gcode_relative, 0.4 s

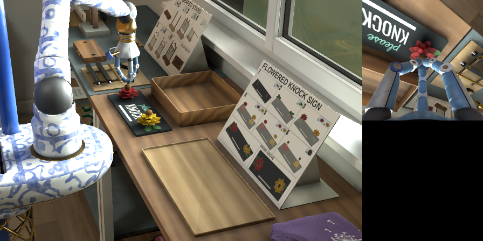R 387 384 89, 0 0 -100, 1 100 0, 6, tips 0 -11 147, 8 4 147, -11 6 147. Base. Camera -149 -1531 930, 32 83 -46, 93 -36 2

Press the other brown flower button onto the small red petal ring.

G91 G1 X0.7 Y-0.5 Z-8.3 A0.0 B0.0 C0.0 S0.0
M100 (thumb) 0.0 4.4 0.0
M100 (index) -1.4 -0.8 0.1
M100 (middle) 5.8 -2.7 0.3
